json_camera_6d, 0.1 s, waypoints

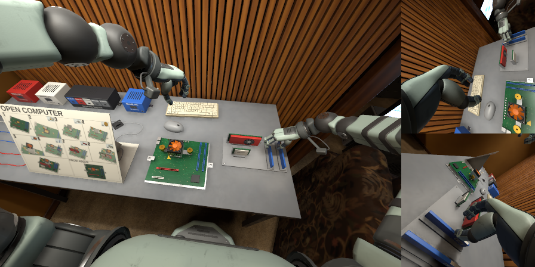R 306 55 658, -11 57 81, -98 -20 0, 34, tips 13 16 104, 20 63 105, 5 63 105, -9 34 55. L -70 -105 453, 1 54 84, -71 59 -38, 32, tips 13 -17 104, 20 -62 105, 5 -62 105, -8 -34 55. Base. Head 7 54. Camera 650, 0 -58 -81
{"right": {"position": [0.306, 0.055, 0.658], "rotation": [-0.166, 0.795, -0.584, -0.980, -0.201, 0.005], "gripper": 0.034, "thumb": [0.013, 0.016, 0.104], "index": [0.020, 0.063, 0.105], "middle": [0.005, 0.063, 0.105], "ring": [-0.009, 0.034, 0.055]}, "left": {"position": [-0.070, -0.105, 0.453], "rotation": [0.699, 0.596, -0.395, -0.715, 0.590, -0.376], "gripper": 0.032, "thumb": [0.013, -0.017, 0.104], "index": [0.020, -0.062, 0.105], "middle": [0.005, -0.062, 0.105], "ring": [-0.008, -0.034, 0.055]}, "base": [0.000, 0.000, 0.000], "head": [0.121, 0.949]}

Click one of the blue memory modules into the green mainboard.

{"right": {"position": [0.317, 0.057, 0.662], "rotation": [-0.123, 0.811, -0.572, -0.988, -0.157, -0.010], "gripper": 0.034, "thumb": [0.013, 0.016, 0.104], "index": [0.019, 0.063, 0.105], "middle": [0.005, 0.063, 0.105], "ring": [-0.009, 0.034, 0.054]}, "left": {"position": [-0.070, -0.105, 0.453], "rotation": [0.696, 0.596, -0.400, -0.718, 0.587, -0.374], "gripper": 0.032, "thumb": [0.013, -0.017, 0.104], "index": [0.020, -0.062, 0.105], "middle": [0.004, -0.062, 0.105], "ring": [-0.008, -0.034, 0.055]}, "base": [0.000, 0.000, -0.001], "head": [0.128, 0.939]}
